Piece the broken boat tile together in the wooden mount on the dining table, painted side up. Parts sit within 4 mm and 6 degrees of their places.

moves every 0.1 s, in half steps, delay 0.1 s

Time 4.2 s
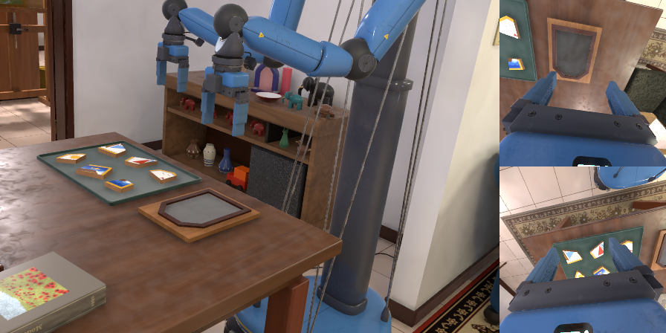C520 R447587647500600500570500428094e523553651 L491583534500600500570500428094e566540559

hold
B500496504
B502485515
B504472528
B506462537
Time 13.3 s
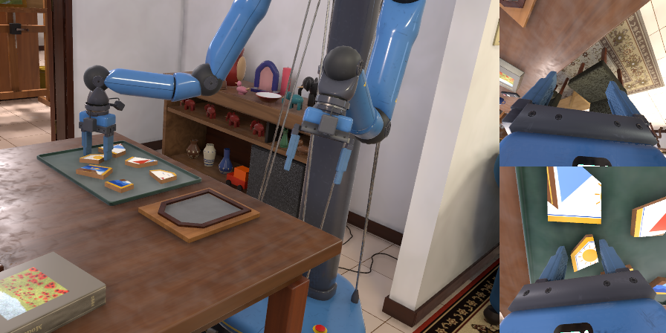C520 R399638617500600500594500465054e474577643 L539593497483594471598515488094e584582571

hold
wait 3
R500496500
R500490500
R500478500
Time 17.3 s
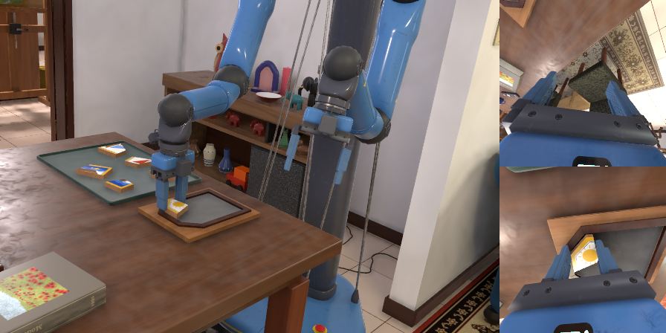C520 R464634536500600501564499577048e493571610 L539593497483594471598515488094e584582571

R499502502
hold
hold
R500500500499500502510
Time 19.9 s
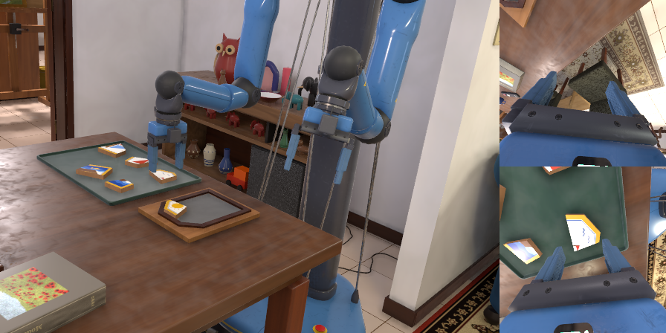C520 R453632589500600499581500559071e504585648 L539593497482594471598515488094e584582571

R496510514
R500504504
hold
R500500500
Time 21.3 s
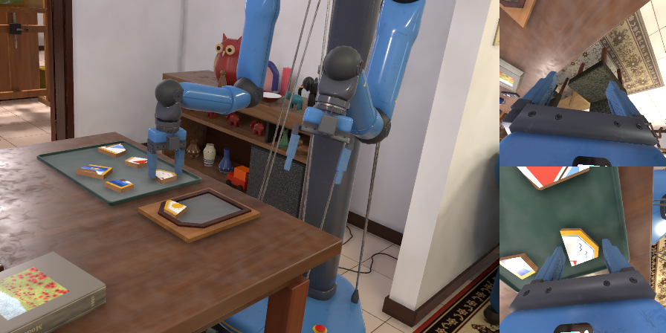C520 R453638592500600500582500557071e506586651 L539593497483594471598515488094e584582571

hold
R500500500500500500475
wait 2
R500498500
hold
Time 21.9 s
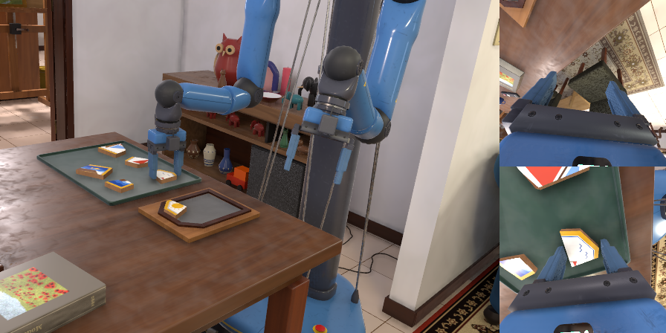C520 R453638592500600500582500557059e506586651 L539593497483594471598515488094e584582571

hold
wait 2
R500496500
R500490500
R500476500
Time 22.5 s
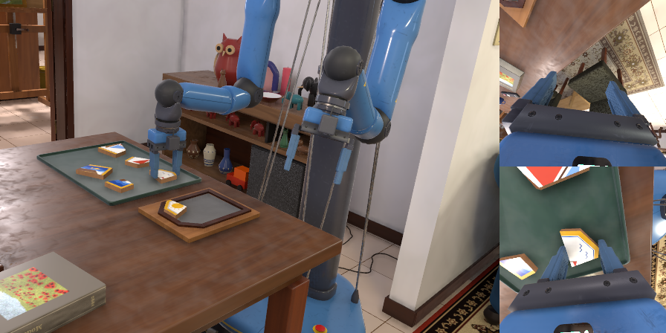C520 R453637592500600500582500557057e506586651 L539593497483594471598515488094e584582571

R500464500
R502460497500504500500
R505462491500512500500
R511474474500532500500
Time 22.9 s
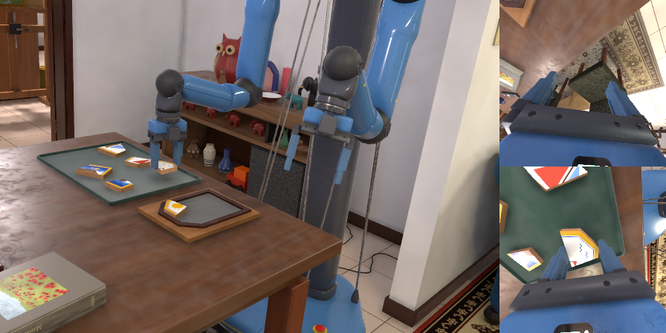C520 R453630591500600500584500555057e506585650 L539593497483594471598515488094e584582571

R518486455500554500500
R524494437500576500500
R529496424498590499500
R531498421498596499500
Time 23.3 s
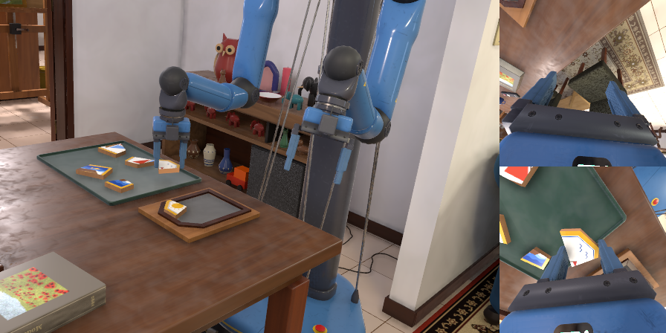C520 R457627580499600500599501511057e503585645 L539593497483594471598514488094e584582571

R531500421498598499500
R532498419498600499500
R533498417498602499500
R533498417498602499500
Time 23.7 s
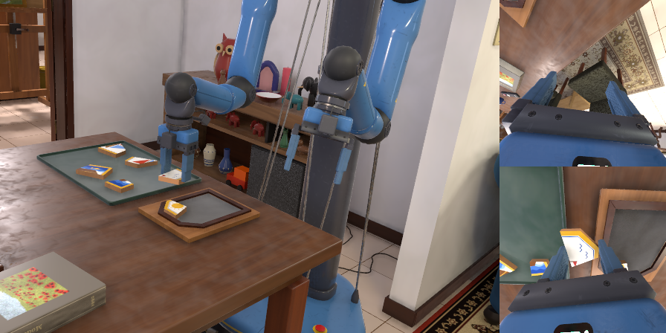C520 R464627562500600500580500440057e499582634 L539593497483594471598514488094e584582571

R531498416498602499500
R531500416500604500500
R532502415500606500500
R533504417498602499500
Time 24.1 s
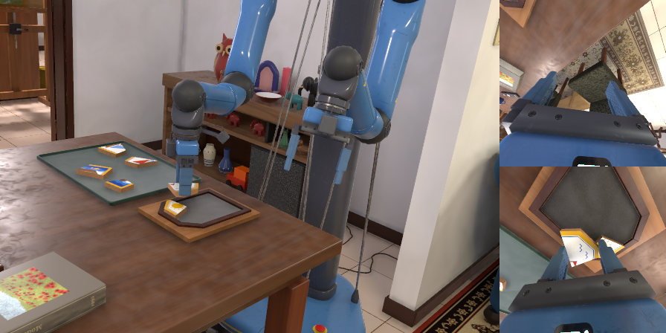C520 R471628543500600501513501401057e497577620 L539593497483594471598514488094e584582571

R530506422497594501500
R524508440497576501500
R517508459498552499500
R509506477498530499500
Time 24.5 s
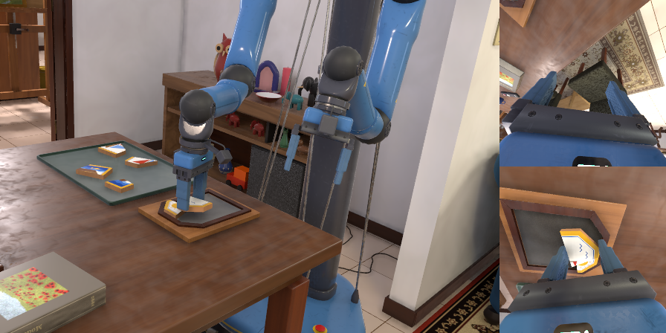C520 R477629528500600500451500413057e497570606 L539593497483594471598515488094e584582571

R503502490500514500500
hold
hold
R497508501
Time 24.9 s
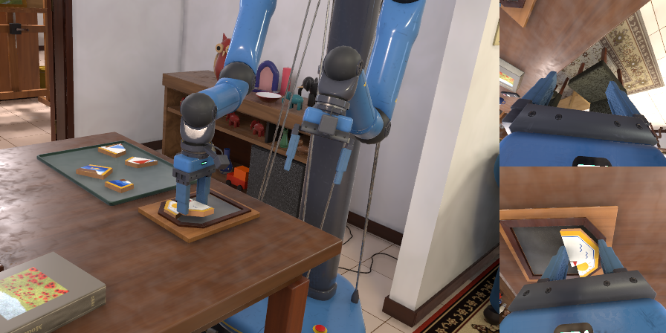C520 R478630526500600500442500418057e497568603 L539593497483594471598515488094e584582571

R497518501
R500518500
R500514500
R499510497
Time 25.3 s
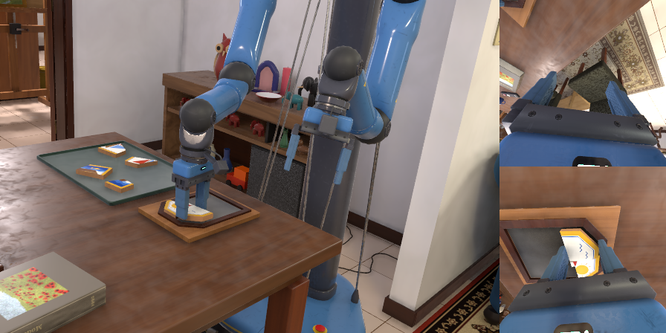C520 R478634526500600500442500418057e497567603 L539593497483594471598515488094e584582571

R499506495
R499504495
R499502497
hold
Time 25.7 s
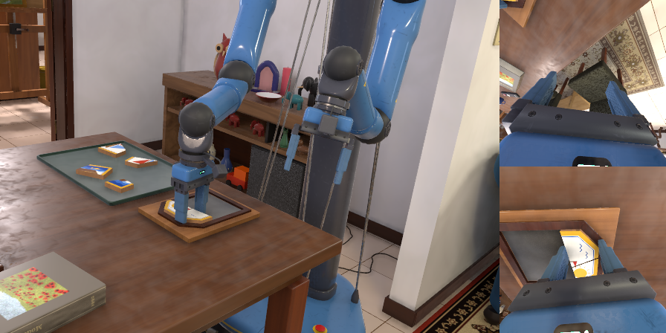C520 R477635525500600500442500418057e497566601 L539593497483594471598515488094e584582571

hold
R500500500500500500510
R500500500500500500506
hold
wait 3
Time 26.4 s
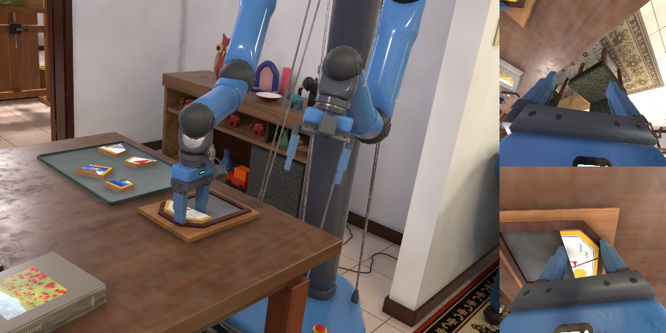C520 R477635524500600500442500418063e497566601 L539593497483594471598515488094e584582571

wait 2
R500496500
R499492502
R495482504
R488472512
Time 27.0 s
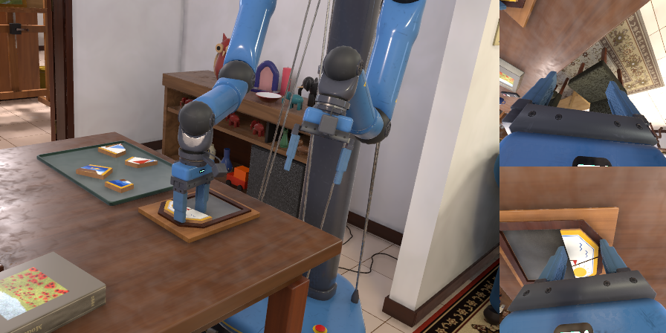C520 R477634525500600500442500418063e497566601 L539593497483594471598515488094e584582571

R466468529
R444470548500502500500
R421480569
R404490583500502500500
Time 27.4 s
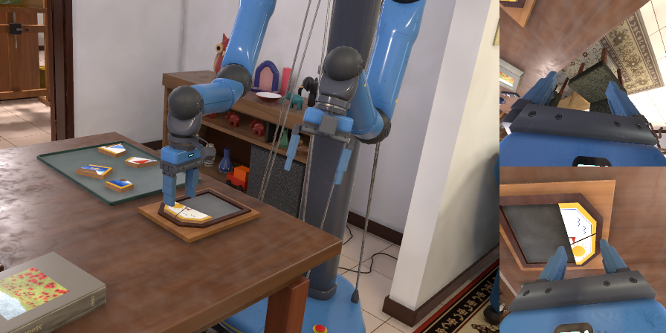C520 R468627533500600500442500419063e495570607 L540593497482594471598515488094e584582571

R395498591500504500500
R394506593
R397516590502504501500
R404522583
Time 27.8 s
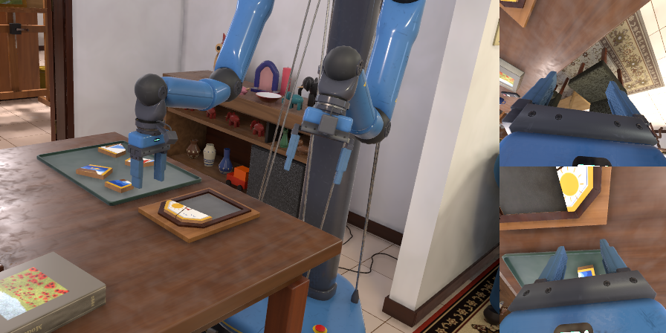C520 R445628553501600499440500420063e489575619 L539593497482594471598515488094e584582571

R424526564502502501500
R447524545
R471516525
R489508510
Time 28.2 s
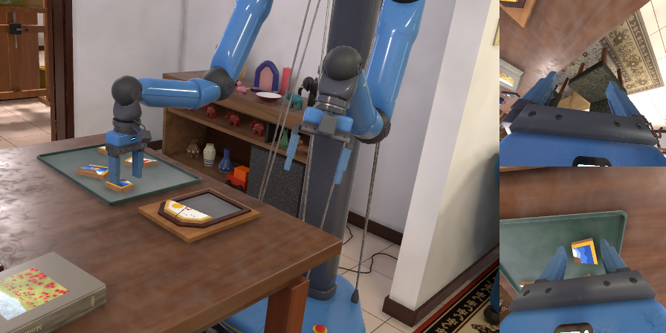C520 R430633566501600500439500421063e484576625 L539593497483594471598515488094e584582571

hold
R500500500
hold
hold
R500502500500502500497
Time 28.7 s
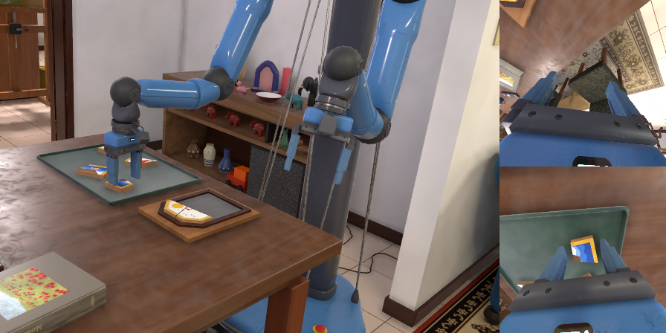C520 R430634566500600500439500421063e483576626 L539593497483594471598515488094e584582571

R500506500500502500497
R500514500
R500518500
R500514500
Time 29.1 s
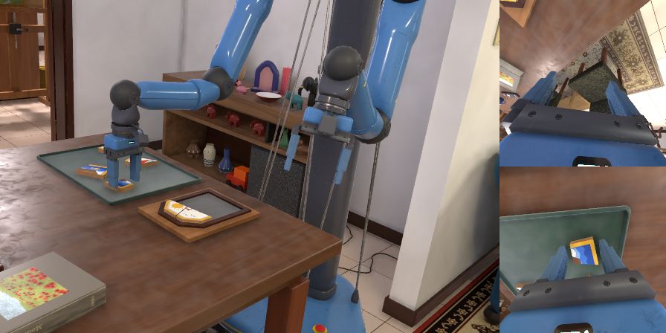C520 R430636566500600500438500421060e483576626 L539593497483594471598515488094e584582571

R500508500
hold
R500500500
hold
hold
R500500500500500500476
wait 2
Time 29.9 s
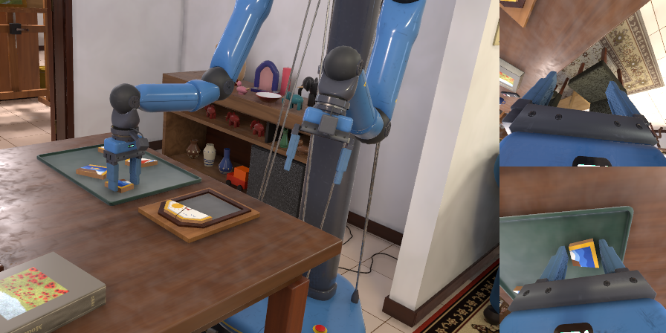C520 R430638566500600500438500421060e483576626 L539593497483594471598515488094e584582571

hold
hold
hold
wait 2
R502496501
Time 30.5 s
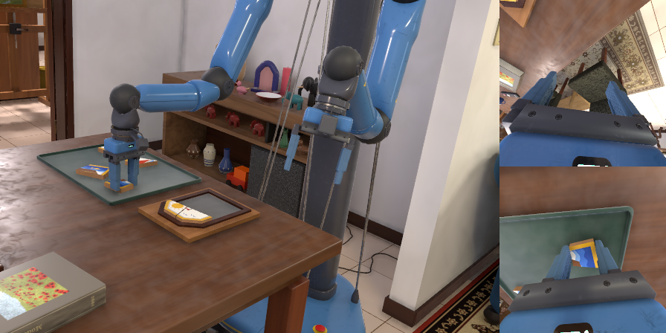C520 R430638566500600500438500421046e483576625 L539593497483594471598515488094e584582571

R502490501
R500476500
R500464500
R502460501500496500500
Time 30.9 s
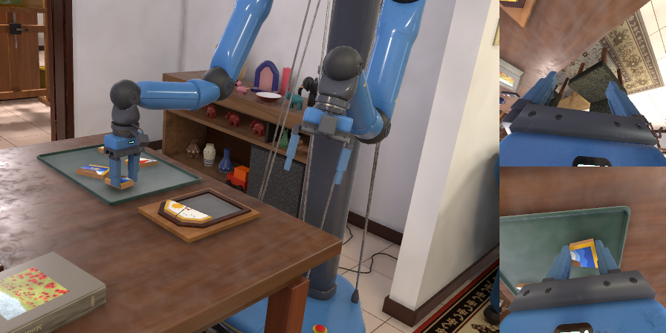C520 R430634566500600500438500421046e483576626 L539593497483594471598515488094e584582571

R507462500500488500500
R520474498500470500500
R533486496500450500500
R545494494500428500500
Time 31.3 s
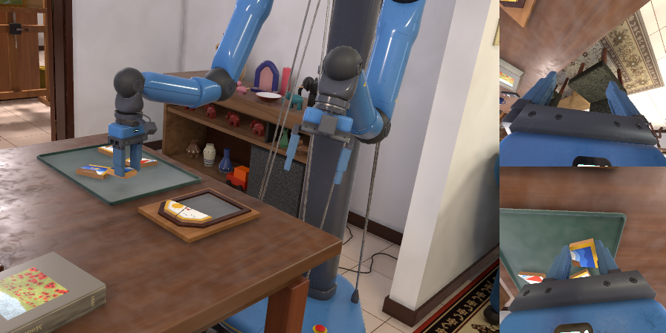C520 R433628566500600500452500412046e484577626 L539593497483594471598515488094e584582571

R555498493500412500500
R562500493500404500500
R562500493500402500500
R562500493501402498500
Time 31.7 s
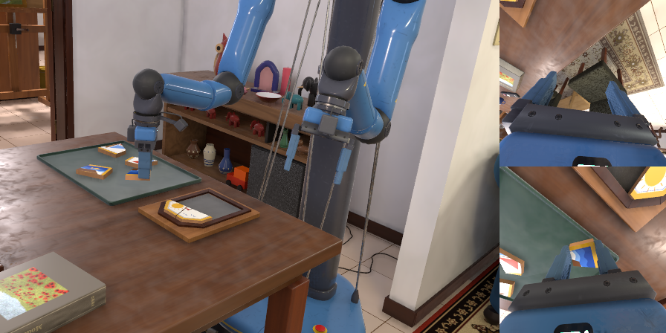C520 R445627564499600500518500402046e491579629 L539593497483594471598515488094e584582571

R561498492501402498500
R562500493500402500500
R562500493500402500500
R562500493500400500500
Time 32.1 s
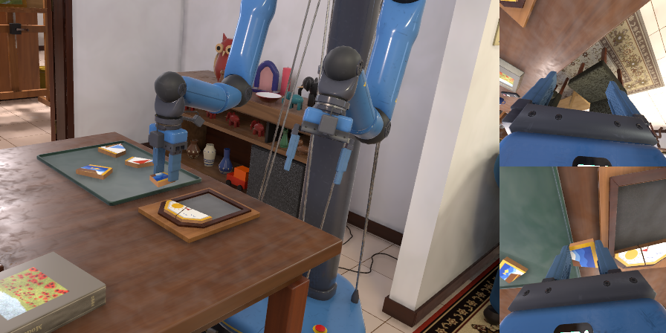C520 R459627563500600500581500441046e497581631 L539593497483594471598514488094e584582571

R562498490500400500500
R562502493500402500500
R562504493500404500500
R556506492501410498500
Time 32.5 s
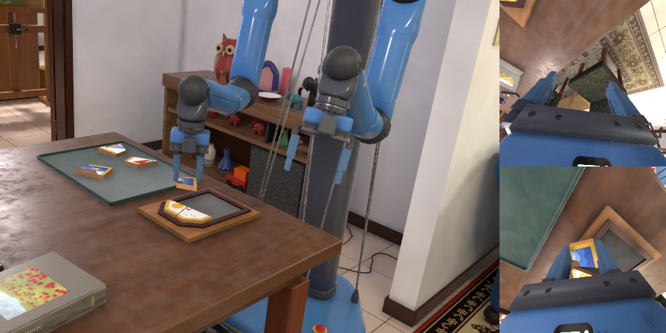C520 R473628561499600500599501514046e501583634 L539593497483594471598515488094e584582571

R550510495501420498500
R537510496498440499500
R523508497498462499500
R510504499500482500500
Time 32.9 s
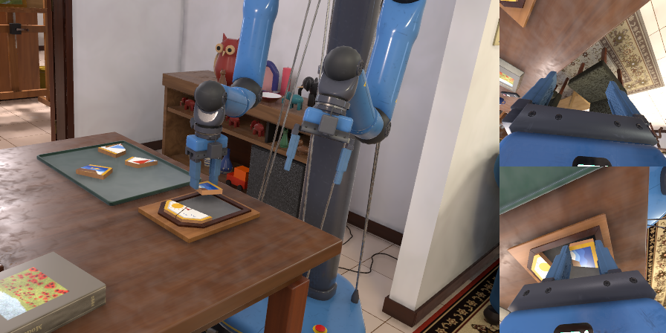C520 R483630559500600500578500563046e504583635 L539593497483594471598515488094e584582571

R504502500500494500500
hold
hold
hold
R500508500
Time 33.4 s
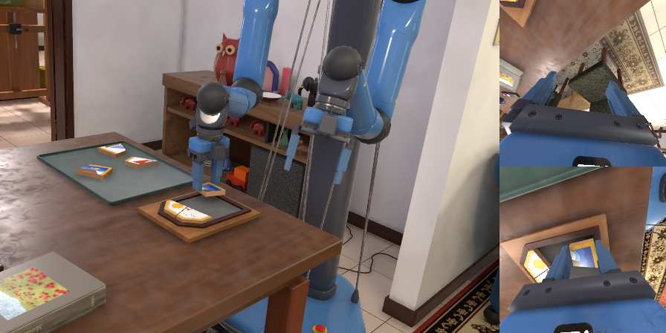C520 R484630559500600500575500567046e505583635 L539593497483594471598515488094e584582571

R500516500
R500518500
R500516500
R499510502
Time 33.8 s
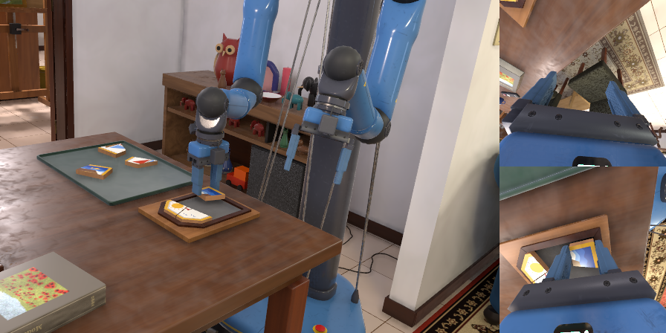C520 R484634559500600500575500567046e505583636 L539593497483594471598515488094e584582571

R500506504
R500504504
R501502503
hold
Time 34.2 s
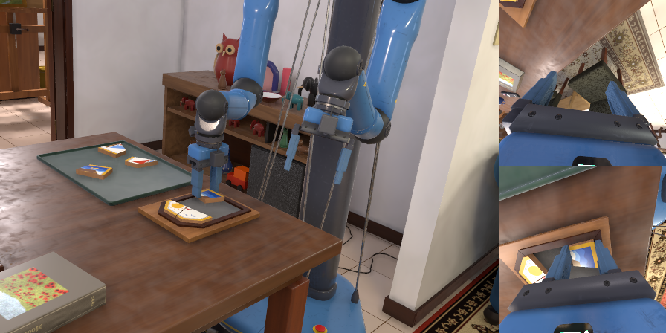C520 R483635560500600500575500567046e505584636 L539593497483594471598515488094e584582571

hold
hold
R500500500500500500510
R500500500500500500506
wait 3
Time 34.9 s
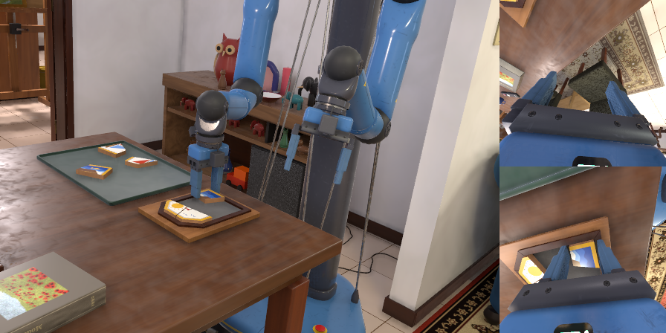C520 R483635560500600500575500567057e505584636 L539593497483594471598515488094e584582571

hold
hold
hold
hold
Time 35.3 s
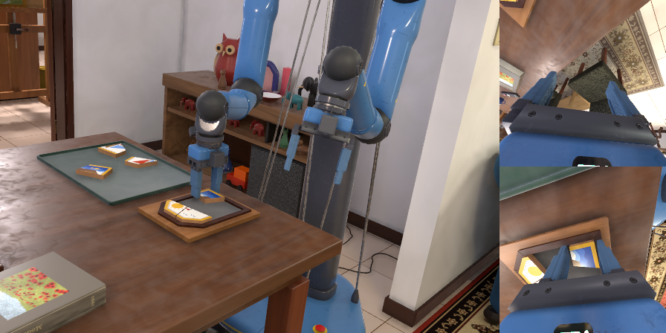C520 R483635560500600500575500567052e505584636 L539593497483594471598515488094e584582571

hold
R500496500500500500517
R499492502
R495482504500498500500
R487474506500496500500
R462468512500492500500
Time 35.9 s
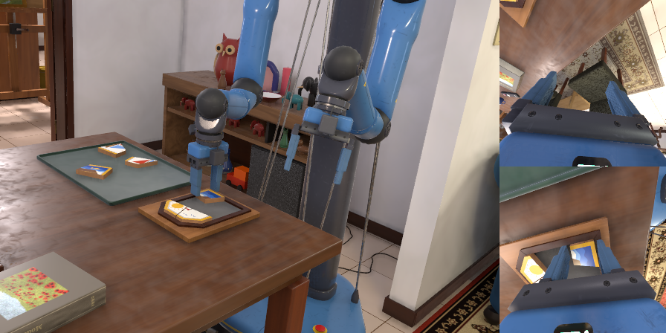C520 R483633560500600500574500567053e505584637 L539593497483594471598515488094e584582571

R437470523500488500500
R411480533500482500500
R391490538500476500500
R381496543502474501500
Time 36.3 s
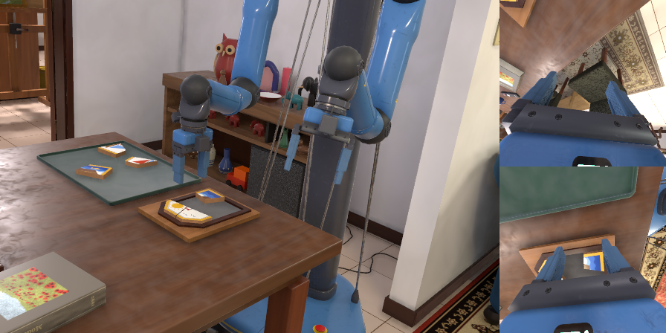C520 R470627565500600499567500574069e502583637 L540593497482594471598515488094e584582571

R378498544502474501500
R376500545501474503500
R376500545501474503500
R377504543500474500500
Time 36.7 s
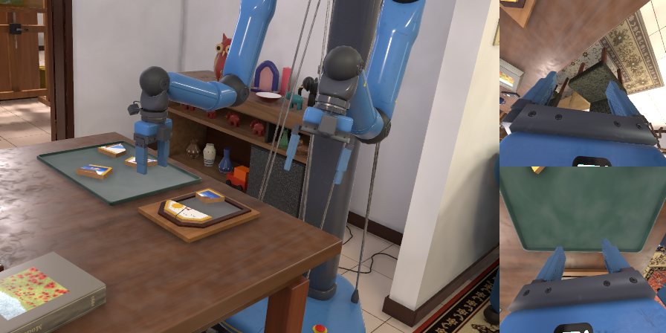C520 R443627575501600500551500586069e493582635 L539593497482594471598515488094e584582571

R377510543499474502500
R381518543501474503500
R390522539501476503500
R413522529501482503500
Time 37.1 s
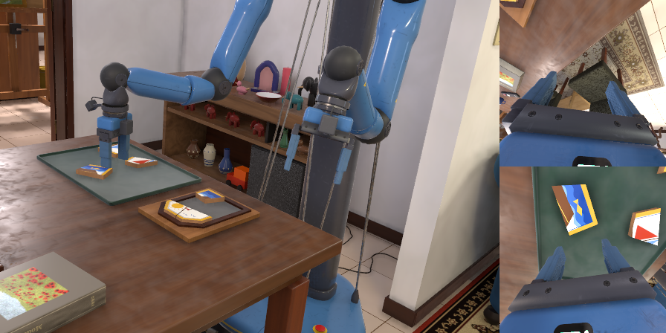C520 R416629585501600500533500594069e480577633 L539593497482594471598515488094e584582571

R438520521501488503500
R465512512499492502500
R486504503
hold
